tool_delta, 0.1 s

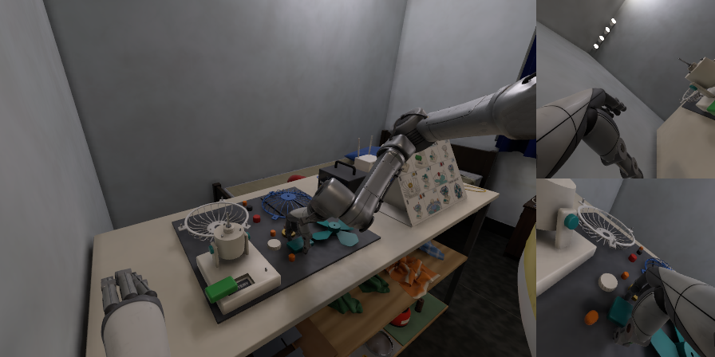R 84 483 615, -1 100 0, -53 0 85, 36, tips 13 15 134, 16 86 135, 7 47 80, -11 43 71. L -215 350 262, -60 59 55, 24 78 -58, 104, tips 9 10 133, 25 -112 135, 7 -113 135, -11 -113 131. Base. Camera 507, 0 39 92, 100 1 0

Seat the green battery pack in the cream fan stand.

R500500501500500500496t500502500i500495500m500500500r500500500 Lm500500500 B500500500
